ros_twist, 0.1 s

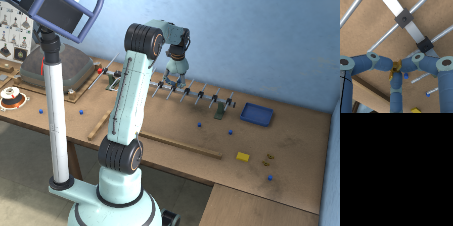R 492 6 860, 0 0 -100, 34 -94 0, 9, tips 0 -14 132, 10 6 131, -10 6 132. Base. Camera -751 -471 1915, 68 28 -68, 38 -92 0

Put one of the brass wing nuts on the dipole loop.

twist: {linear: {x: 0.051, y: 0.262, z: 0.000}, angular: {x: -0.05, y: 0.01, z: 0.97}}
gripper: {position: 0.000}
thumb: {thumb_x: 0.000, thumb_y: 0.000, thumb_z: 0.000}
index: {index_x: 0.000, index_y: 0.000, index_z: 0.000}
middle: {middle_x: 0.000, middle_y: 0.000, middle_z: 0.000}
cmd_vel: {linear: {x: 0.000, y: 0.000}, angular: {z: 0.00}}
